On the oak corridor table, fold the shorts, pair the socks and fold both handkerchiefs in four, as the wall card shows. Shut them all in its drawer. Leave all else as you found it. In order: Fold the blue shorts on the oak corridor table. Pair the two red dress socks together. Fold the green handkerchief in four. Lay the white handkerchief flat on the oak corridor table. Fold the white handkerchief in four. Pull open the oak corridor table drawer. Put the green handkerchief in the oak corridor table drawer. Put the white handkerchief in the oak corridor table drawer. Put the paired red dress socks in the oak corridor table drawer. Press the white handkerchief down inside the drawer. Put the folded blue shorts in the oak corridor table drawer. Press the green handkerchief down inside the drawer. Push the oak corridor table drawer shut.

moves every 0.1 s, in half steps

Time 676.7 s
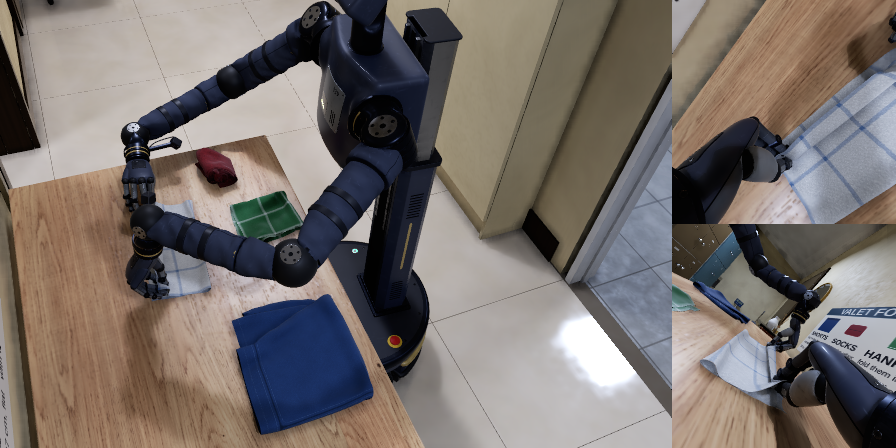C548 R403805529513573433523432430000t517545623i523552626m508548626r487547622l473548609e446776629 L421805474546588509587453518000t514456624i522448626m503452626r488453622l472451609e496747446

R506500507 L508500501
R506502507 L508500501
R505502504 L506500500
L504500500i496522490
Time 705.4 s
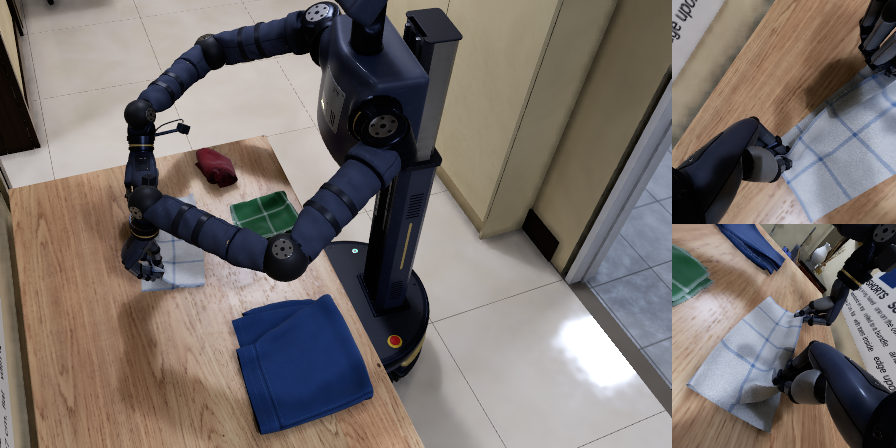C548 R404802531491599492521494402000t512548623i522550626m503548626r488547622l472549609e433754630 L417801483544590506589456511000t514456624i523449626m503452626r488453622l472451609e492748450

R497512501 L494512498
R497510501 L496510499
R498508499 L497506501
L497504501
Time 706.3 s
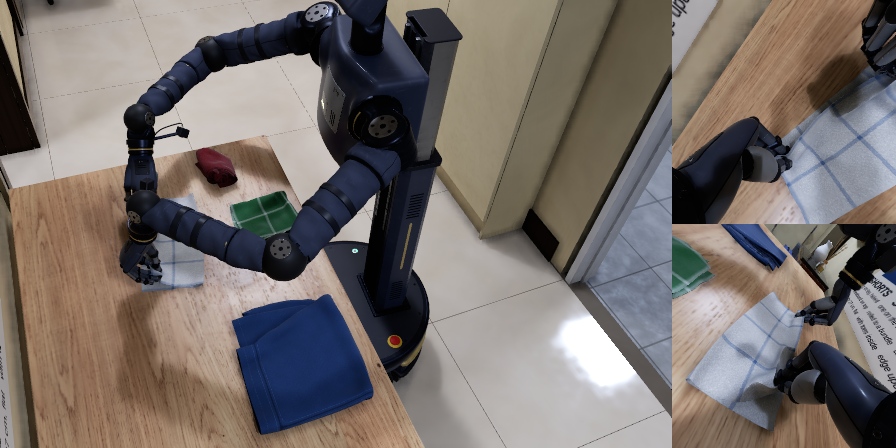C548 R403804532491599492521495402000t512548623i522550626m503548626r488547622l472549609e433755630 L416803482544590506589456512000t514456624i523449626m503452626r488453622l472451609e491749451

R504488500506502500500 L506498502
R504482500507500503500 L506498500
R503484499507500503500 L506498500
R503490499
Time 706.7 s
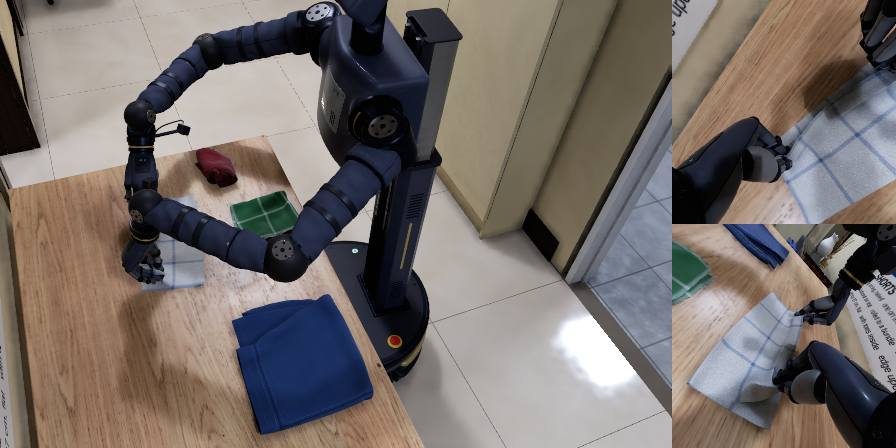C548 R404801531490599498520500402000t512548623i522550626m503548626r488547622l472549609e432753628 L417803482543590506589456512000t514456624i523449626m503452626r488453622l472451609e492749450

hold
L500498500
hold
Rt504510496i498490496m502494497
R499500502502500501500t504500499i499498499m501502499r499507501l498507501
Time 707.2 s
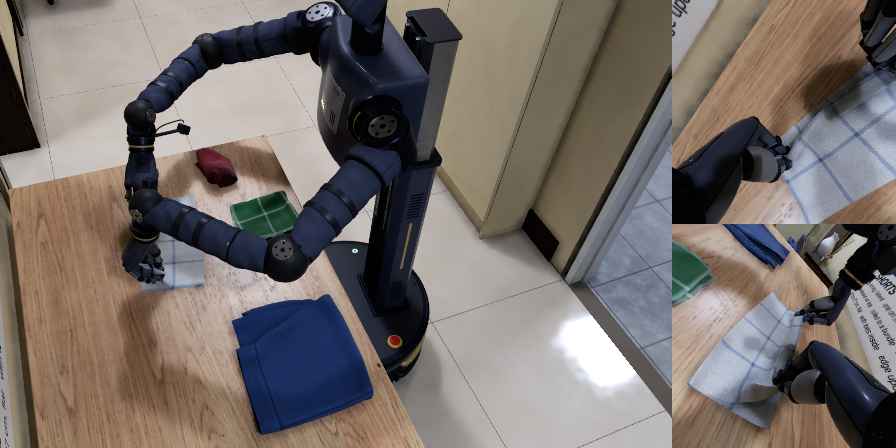C548 R404801531490599498520500402000t512548623i522550626m503548626r488547622l472549609e432752628 L417803482544590506589456512000t514456624i523449626m503452626r488453622l472451609e492749450

R497498503t503483502i500516502m500517500r499519501l498519502
R497498503502500501500t503471502i501524500m499528501r499528500l500526500
R499498504504500500500t504469503i499522500m500521500r500522499l502522499
R498500506t501480500i499515498m501512498r501511499
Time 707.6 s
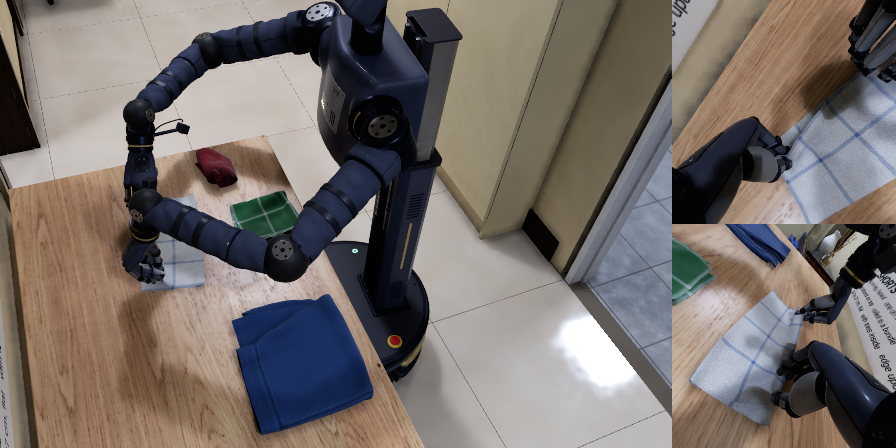C548 R403801532489599500520502402033t515524625i522571626m503572627r487573622l472574610e431752628 L417803482544590506589456512000t514456624i523449626m503452626r488453622l472451609e492749450

R498500506504502501500t500492499i499506499m501505498r501505499l501506499
R498500506504502501500
R497498503504500501500
R497498503
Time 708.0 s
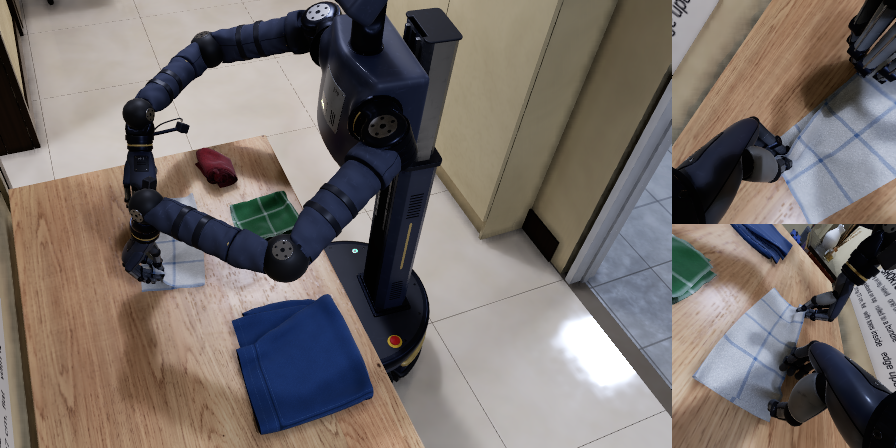C548 R403801533489599503520505402046t516516624i521577625m504577625r488578621l472580609e431751628 L417802482543590506589456512000t514456624i523449626m503452626r488453622l472451609e492749450

R499498504504500501500
R499498504
R497498503504500500500
R496498505504500500500
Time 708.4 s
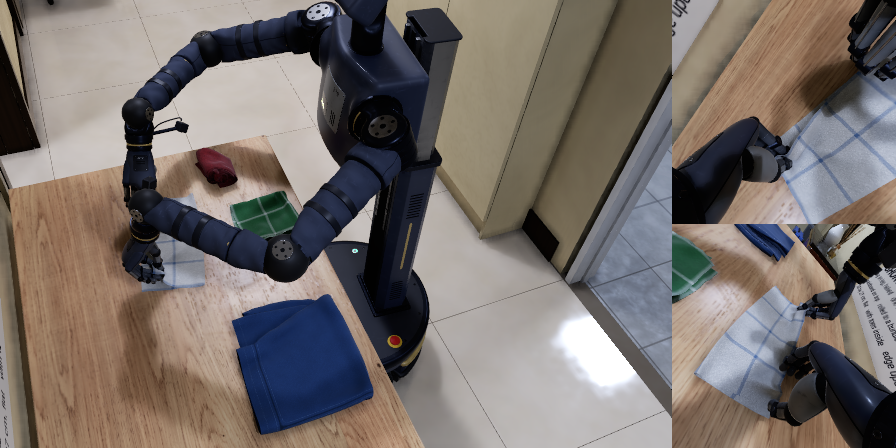C548 R402800534488599505519507402046t516516624i521577625m504577625r488578621l472580609e431750627 L417802482543590506589456512000t514456624i523449626m503452626r488453622l472451609e492749450

hold
R499498504504500501500
R499498504
hold
